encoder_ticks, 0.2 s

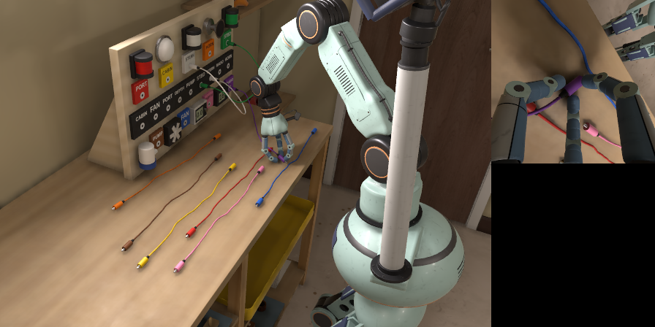R joints 28 36 104 -3 52 -135, 342 -220 18, -32 5 -95, -31 94 16, 25, tips 0 -20 146, 18 11 146, -18 11 146. Torso joints 283. Base. Camera -104 1043 877, 34 -76 -56, -90 -44 4
2363,2454,3229,2010,2641,508,25,0,-20,146,18,11,146,-18,11,146,283,0,0,2048

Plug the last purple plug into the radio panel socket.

2364,2458,3230,2012,2638,506,22,0,-17,146,19,11,146,-15,9,146,283,0,0,2048
